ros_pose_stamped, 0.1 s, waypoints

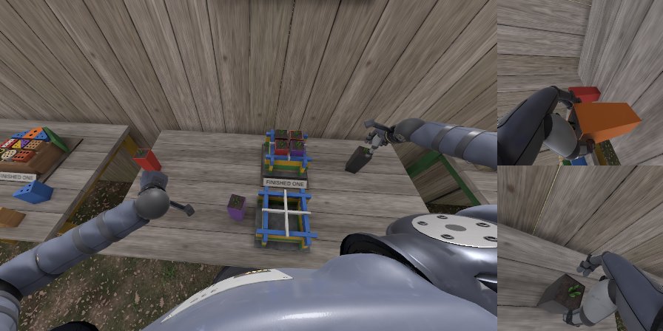R 447 -646 160, 0 0 -100, 76 -65 0, 70, tips 15 5 125, 24 89 126, 7 89 125, -10 40 66, -21 39 60. L 467 243 172, 22 64 -73, -95 32 0, 51, tips 16 -13 124, 24 -79 125, 7 -79 125, -10 -43 56, -22 -42 51. Base. Camera 121 -19 702, 56 -15 -82, -26 -97 0
right_pose: {position: {x: 0.4473, y: -0.6460, z: 0.1605}, orientation: {x: 0.909, y: 0.417, z: 0.000, w: 0.000}}
right_gripper: {position: 0.0696}
right_thumb: {thumb_x: 0.0152, thumb_y: 0.0046, thumb_z: 0.1248}
right_index: {index_x: 0.0236, index_y: 0.0889, index_z: 0.1255}
right_middle: {middle_x: 0.0067, middle_y: 0.0893, middle_z: 0.1249}
right_ring: {ring_x: -0.0098, ring_y: 0.0404, ring_z: 0.0660}
right_little: {little_x: -0.0211, little_y: 0.0386, little_z: 0.0597}
left_pose: {position: {x: 0.4671, y: 0.2433, z: 0.1723}, orientation: {x: -0.544, y: 0.755, z: 0.213, w: 0.297}}
left_gripper: {position: 0.0509}
left_thumb: {thumb_x: 0.0158, thumb_y: -0.0134, thumb_z: 0.1244}
left_index: {index_x: 0.0240, index_y: -0.0794, index_z: 0.1255}
left_middle: {middle_x: 0.0065, middle_y: -0.0793, middle_z: 0.1252}
left_ring: {ring_x: -0.0099, ring_y: -0.0431, ring_z: 0.0559}
left_little: {little_x: -0.0219, little_y: -0.0417, little_z: 0.0507}
base: {forward: 0.0000, left: 0.0000, turn_left: 0.000}

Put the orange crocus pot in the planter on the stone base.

right_pose: {position: {x: 0.4468, y: -0.6463, z: 0.1613}, orientation: {x: 0.906, y: 0.422, z: -0.001, w: 0.000}}
right_gripper: {position: 0.0690}
right_thumb: {thumb_x: 0.0152, thumb_y: 0.0042, thumb_z: 0.1245}
right_index: {index_x: 0.0234, index_y: 0.0891, index_z: 0.1255}
right_middle: {middle_x: 0.0067, middle_y: 0.0894, middle_z: 0.1249}
right_ring: {ring_x: -0.0099, ring_y: 0.0404, ring_z: 0.0662}
right_little: {little_x: -0.0211, little_y: 0.0391, little_z: 0.0595}
left_pose: {position: {x: 0.4666, y: 0.2436, z: 0.1483}, orientation: {x: -0.543, y: 0.755, z: 0.213, w: 0.299}}
left_gripper: {position: 0.0359}
left_thumb: {thumb_x: 0.0160, thumb_y: -0.0314, thumb_z: 0.1215}
left_index: {index_x: 0.0230, index_y: -0.0710, index_z: 0.1246}
left_middle: {middle_x: 0.0061, middle_y: -0.0703, middle_z: 0.1236}
left_ring: {ring_x: -0.0102, ring_y: -0.0426, ring_z: 0.0558}
left_little: {little_x: -0.0214, little_y: -0.0413, little_z: 0.0510}
base: {forward: 0.0000, left: 0.0000, turn_left: -0.001}
